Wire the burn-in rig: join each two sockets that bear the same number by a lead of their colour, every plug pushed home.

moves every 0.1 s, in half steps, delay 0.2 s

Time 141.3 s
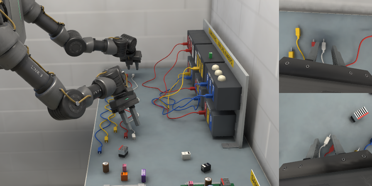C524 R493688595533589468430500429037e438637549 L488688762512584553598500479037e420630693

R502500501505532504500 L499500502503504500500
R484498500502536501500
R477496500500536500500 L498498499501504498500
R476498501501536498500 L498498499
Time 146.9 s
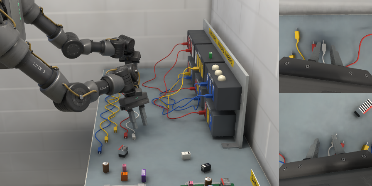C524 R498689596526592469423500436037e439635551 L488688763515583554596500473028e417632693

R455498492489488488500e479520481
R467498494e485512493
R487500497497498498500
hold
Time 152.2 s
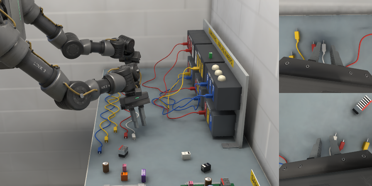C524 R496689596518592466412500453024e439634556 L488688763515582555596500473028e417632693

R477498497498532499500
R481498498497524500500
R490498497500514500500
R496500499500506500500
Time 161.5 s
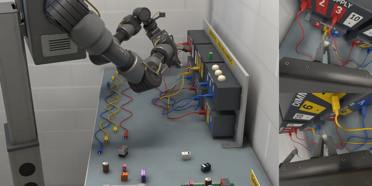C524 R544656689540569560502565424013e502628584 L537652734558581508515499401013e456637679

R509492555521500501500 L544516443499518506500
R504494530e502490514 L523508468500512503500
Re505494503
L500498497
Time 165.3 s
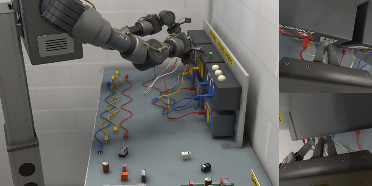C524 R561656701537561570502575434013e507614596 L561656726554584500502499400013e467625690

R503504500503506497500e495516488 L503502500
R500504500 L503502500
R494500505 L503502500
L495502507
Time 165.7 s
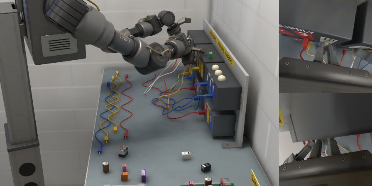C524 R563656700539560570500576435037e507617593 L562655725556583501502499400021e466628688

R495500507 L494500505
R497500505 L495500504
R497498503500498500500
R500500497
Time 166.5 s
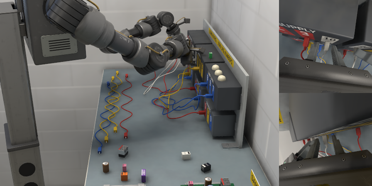C524 R562656701540560570501576435037e506617594 L561656726557582501502499400037e465628688

R502500499 L502500499
R496492493 L494490499
R489480481 L484474500
R480474457496502498500 L469464494500498500500
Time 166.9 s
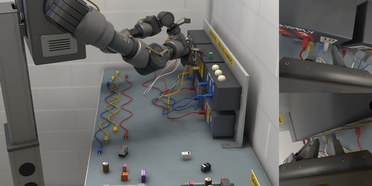C524 R562656701540560570501576435037e506617593 L561656726557583501502499400037e465628688

R476474434491502495500 L456466487500494500500
R472488414484502493500 L445480478500490500500
R472500398477504491500e504536427 L440496472500486500500
R472510388473504489500e500534425 L436508467500484500500
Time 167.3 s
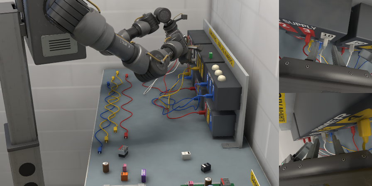C524 R558652691542562567502573431037e507625582 L554650724557582502505499400037e462632682

R471512384470504489500e494534427 L432512465500482500500
R471516381468502487500e486534433 L432512465499482498500
R468520358463506487500e476542434 L430510462499482498500
R461518327460508486500e458552436 L427500446502484499500
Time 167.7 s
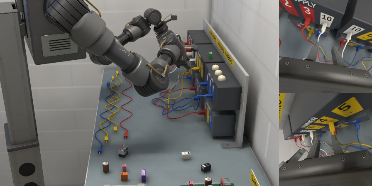C524 R553652674547567557507561421030e507630568 L541652719556582509517499401037e450642676

R463504352469504484500 L427496441504484499500
R468514378469502484500 L430508462502482499500
R473520403467502486500 L433522486498482501500
R475520401466500484500 L433522486498482501500
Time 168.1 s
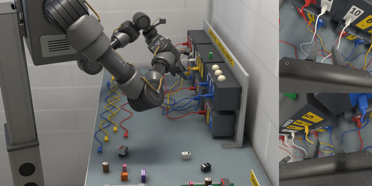C524 R546655642557572539510542410037e498640554 L527652708556581517528500404037e435650675

R473516387469500482500e457526439 L433514473500482500500
R471512371472498482500e466516422 L433508457502484499500
R470512374472498482500e475506411 L433506454502484499500
R473514392473498483500e487496412 L441510466500484500500
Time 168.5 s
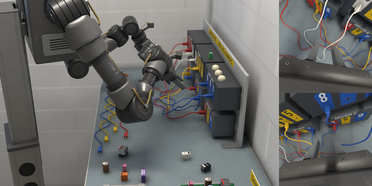C524 R540658622565572524514520403037e489645541 L513656705553581523541500409037e418654685

R480512417477498485500e495490426 L452512483498486501500
R486508446485498492500 L468510490498492501500
R494506471
L496500495500500500500
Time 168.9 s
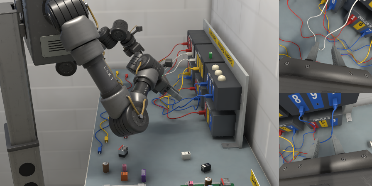C524 R535660602573567514517502402037e488644526 L502657698551581529550500413037e409653694

hold
hold
hold
hold
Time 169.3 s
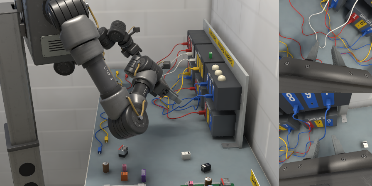C524 R535661599573567513518501402037e487644525 L501657697551581529550500413037e408653694

R500498500
R500498500 L500498497
L502498499
R498500501
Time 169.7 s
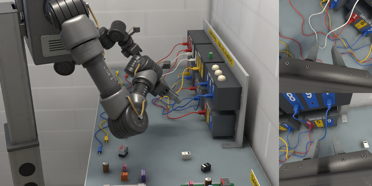C524 R535661600573567513518500402037e487644526 L501658698551581529550500413037e408653694

R498500501499500498500
L500500500
hold
B500500495
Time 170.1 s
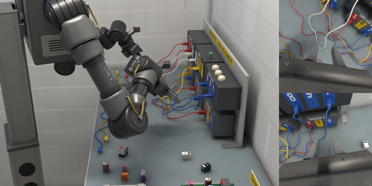C524 R534661600573567513517500402037e487644526 L501657698551581529550500413037e408653694

B501500487
B502500477
R502500499 L502500499 B502500467
B502500457
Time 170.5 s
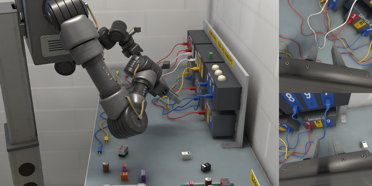C524 R534661597574567511515500401037e485644524 L503657696551581528548500412037e411653694

R500500497 B503500449
R499500496 L500498497 B503500442
B504500435
B504500429
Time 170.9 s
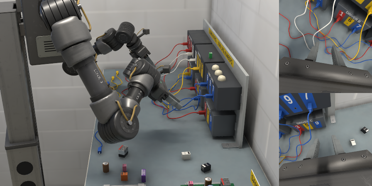C524 R534661581574567502503500400037e475644513 L515657683554581521537500407037e425653693

B505500423
L501500498 B505500418
B505500415
R498500499 B505500413
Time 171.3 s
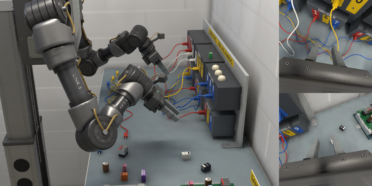C524 R528661556573567487483500401037e456644501 L531657659558581510517500402037e446653687

B506500411
B506500411
L500500500 B506500411
B505500415
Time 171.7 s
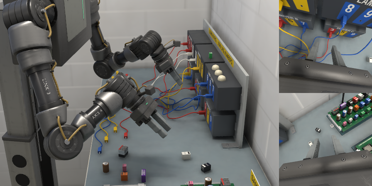C524 R515661528568567470460500409037e432644492 L543657628558581496493500400037e467653675

B505500418
B505500423
B505500428
B504500435
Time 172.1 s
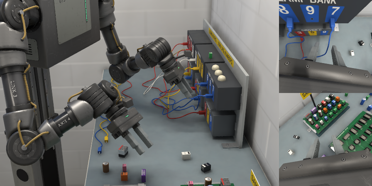C524 R497661505559567455439500421037e407644489 L547657595556581482470500405037e484653659

B504500442
B504500450
B503500459
R502500502 L500500502 B502501469
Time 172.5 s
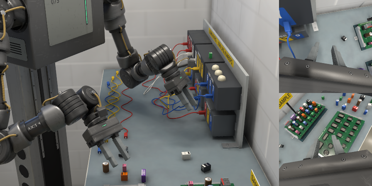C524 R479661490550567445426500433037e390644491 L545657570552581473454500411037e494653646

L501500504 B502501479
R502498502 B501501489
R502498502 L501500504 B498501496
L500500502 B490501501
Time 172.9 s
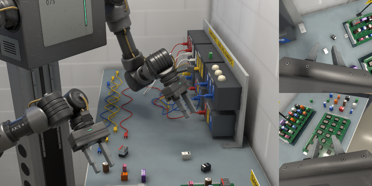C524 R470661485545567441421500439037e383644492 L542657559549581468446500416037e497653640

B479500503
R495498503 B466500506
B456500509
B447499509
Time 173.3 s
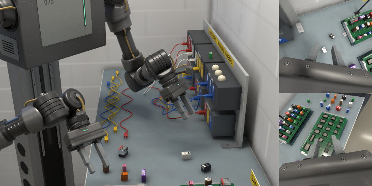C524 R465661487544567440420500441037e376644498 L538658560548581468445500417037e492653644

B439499509
B434499508
B431498506
B430498506
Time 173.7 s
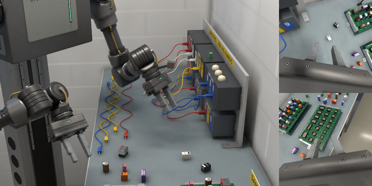C524 R449661503544567440420500440037e359644515 L521658577549581468445500416037e474653661

B430498504
B433498501
B438498501
B446498499
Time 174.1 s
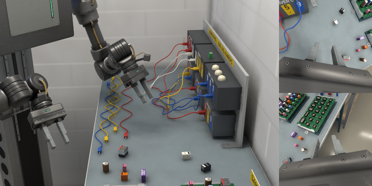C524 R429661523545567441420500439037e339644533 L500657597549581468446500416037e453653681

B455499498
B466499497
B477499498
B489499499
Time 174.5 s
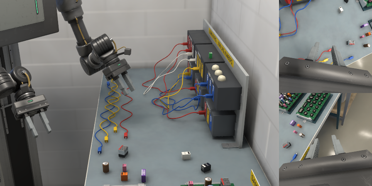C524 R413660538545566441421500439037e325644546 L485657613549581468446500416037e439653694

B497499503
B499499512
B497499525
R500498502 B495498538
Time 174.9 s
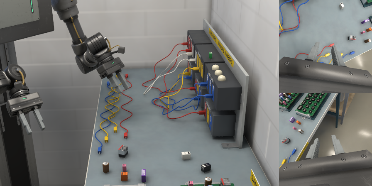C524 R410661541546567441421500439037e324644548 L482657616549581468446500416037e436653697

R499496506 L497498507 B494498548
R501498506 L499498506 B493498558
B492498565
L502500500500498500500 B491498572
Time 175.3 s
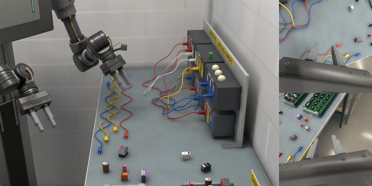C524 R422660550552567447428500430037e337644547 L484657632553581474457500410037e428653709

R500500500 B490498576
B490498580
R498498504 B490498581
L498500502 B490498582
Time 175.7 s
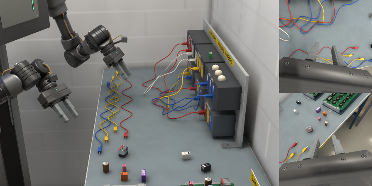C524 R440661569562567459445500417037e358644548 L483657663557581487477500403037e412653727

B490498579
B491498576
B492498571
B493498564
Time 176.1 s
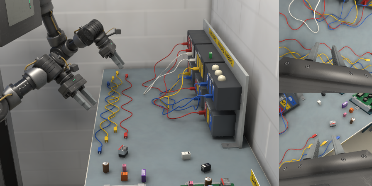C524 R454661594570567474465500406037e379644555 L474658696559581500501500400037e390653741

L501500498 B494498556
B495498547
R499500497 B496498537
B497498526
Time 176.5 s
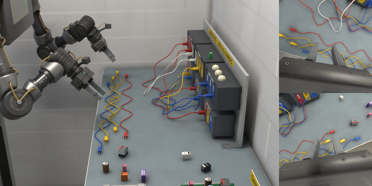C524 R461661615573567487483500402037e393644563 L463657718558581510518499402037e373653748

L501498498 B499498514
R499500497 L502500497500502500500
L502500497
hold
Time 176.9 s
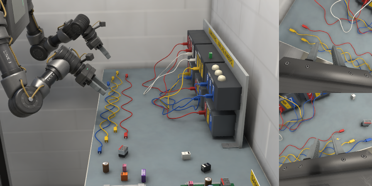C524 R462661622574567491489500401037e396644565 L458657725557581514524500403037e369653749

hold
hold
hold
hold
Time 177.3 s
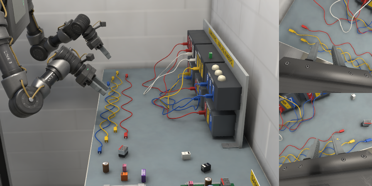C524 R462661622574567492489500401037e396644565 L459657725557581513523499403037e368653749

R501500498
hold
hold
B500500500 E497499
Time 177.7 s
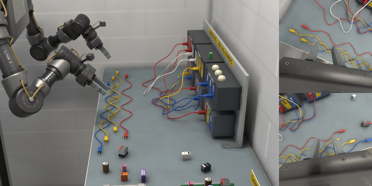C524 R463661622574567492489500401037e396644565 L458657725557581513523500403037e368653749

E479495
E448488
E415481
E394477
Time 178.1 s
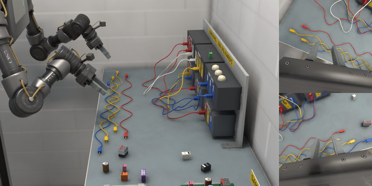C524 R463661622574567492489500401037e396644565 L458657726557581513524500403037e368653749

E393477
E415481
hold
hold
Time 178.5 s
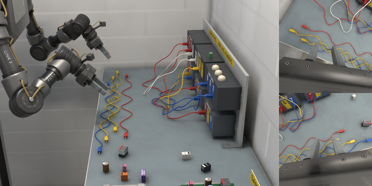C524 R463661622574567492489500401037e396644565 L458657726557581513524500403037e368653749

hold
hold
hold
hold
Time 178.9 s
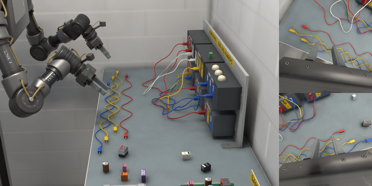C524 R463661622574567492489500401037e396644565 L458657726557581513524500403037e368653749

hold
R506510488500512504500 L508510520500490500500
R514522474502522508500 L515522542500480502500
R521530464502532510500 L521530560500472504500
R523532460502536510500 L523534566498468504500
R523534460504538510500 L525536568498466502500
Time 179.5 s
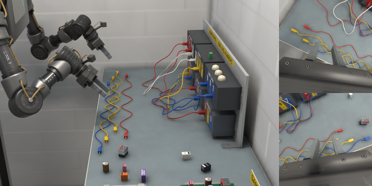C524 R464663619570569485479500402037e395645567 L460660731555581518532500405037e370651754

R523534460506538510500 L525536564498466502500
R525534462506538510500 L525538556500466502500
R525536466506538510500 L527540548500464500500
R526538470506538508500 L529542544500462500500
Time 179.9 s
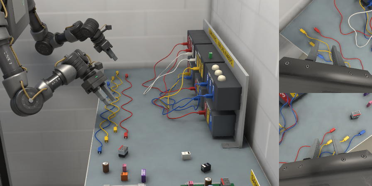C524 R469670611559575470454500411037e396646571 L465668744547583530553500416037e375647762

R526538474506538508500 L529544542500462500500
R526538472506538508500 L529546538502462500500
R526536474508538506500 L529544536502462498500
R526538472508538506500 L529542536502462498500
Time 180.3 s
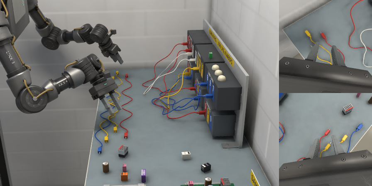C524 R475678605544580459432500427037e401646576 L471676753538583541574500433037e384642768

R526536474508538506500 L527542536500462500500
R522532478508532504500 L523538532500468500500
R516524484506524502500 L518530524500476500500
R508512490 L510514512500486500500
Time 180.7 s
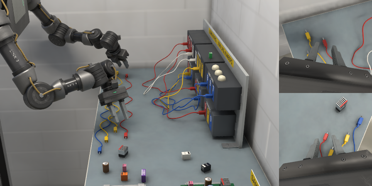C524 R480686600528584453415500447037e407643579 L477685761526582551589500455037e393638766

R502502496502504500500 L504504504
hold
R498500500500500500500
hold
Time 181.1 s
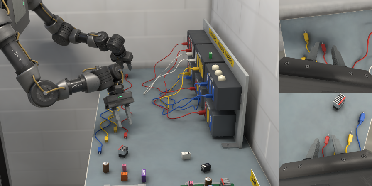C524 R482688598524585453411500455037e408643580 L479688763521582553593500463037e396638764

hold
hold
hold
L498498498
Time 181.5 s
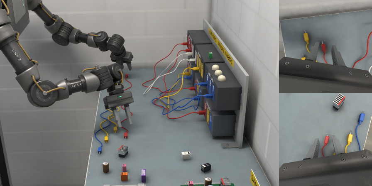C524 R482688598524585453411500455037e408643580 L479688763521582553593500463037e396638764

R500498498 L498500498
L498500498
hold
hold
